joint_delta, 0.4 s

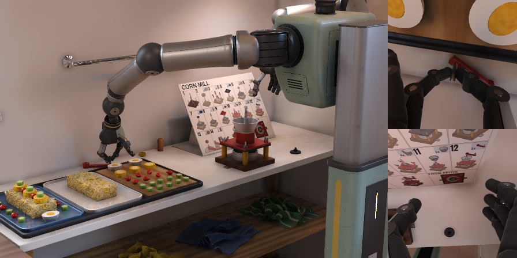R joints 114 51 -118 106 -68 0 -126, 577 -296 216, 25 0 -97, 0 -100 0, 91, tips 0 -55 145, 23 54 147, 0 54 147, -23 54 147. L joints 85 45 -116 63 -38 9 26, 702 388 37, 35 -14 -92, 2 99 -15, 2, tips 0 13 144, 23 -84 143, 0 -7 146, -23 -88 141. Torso joints 756. Base. Camera -1203 1620 748, 73 -63 -26, -65 -76 0

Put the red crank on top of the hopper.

R500500500500500500500501t500501500i500500500m500501500r500500500 L483476552537451386675498t500488495i500496497m500517492r500499499
